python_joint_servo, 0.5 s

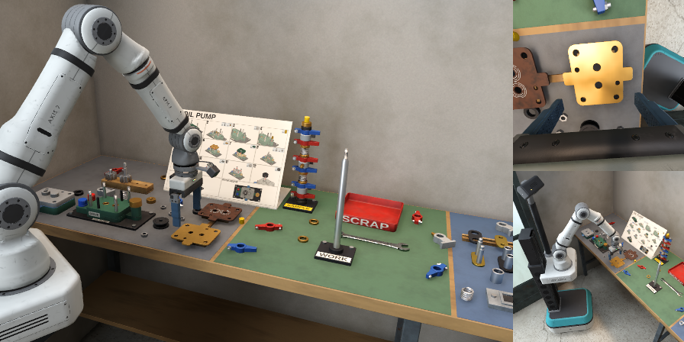R joints -7 30 116 0 35 -113, 527 55 876, 0 0 -100, -87 -49 0, 110. Torso joints 483. Base. Camera -112 -967 1459, 62 70 -35, 76 -65 3
arm.servo_j([-0.116, 0.515, 2.024, 0.005, 0.604, -1.975])
arm.gripper.move(0.110)
torso.move(0.483)
base.move(0.000, 0.000, 0.000)

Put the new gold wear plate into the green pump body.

arm.servo_j([-0.111, 0.613, 2.032, 0.006, 0.497, -1.981])
